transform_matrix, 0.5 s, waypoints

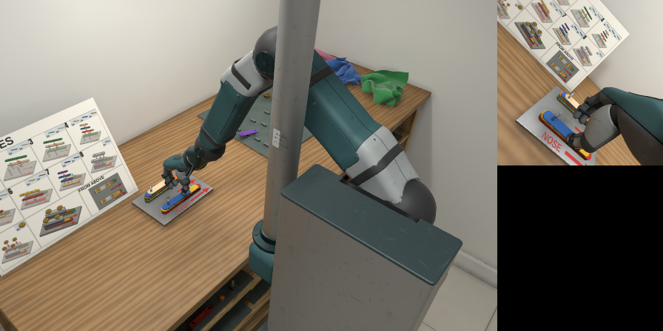R 42 591 71, 2 4 -100, -3 100 4, 28, tips 15 25 124, 23 68 125, 6 68 125. Base. Camera -534 -150 924, 59 49 -64, 66 -75 3
matrix: -0.999 -0.030 0.018 0.042 -0.030 0.999 0.039 0.591 -0.019 0.038 -0.999 0.071; gripper: 0.028; thumb: 0.015 0.025 0.124; index: 0.023 0.068 0.125; middle: 0.006 0.068 0.125
base: 0.000 0.000 0.000

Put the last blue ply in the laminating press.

matrix: -0.992 0.127 0.023 0.137 0.128 0.992 0.011 0.563 -0.022 0.014 -1.000 0.094; gripper: 0.029; thumb: 0.015 0.024 0.124
base: -0.001 0.000 -0.001
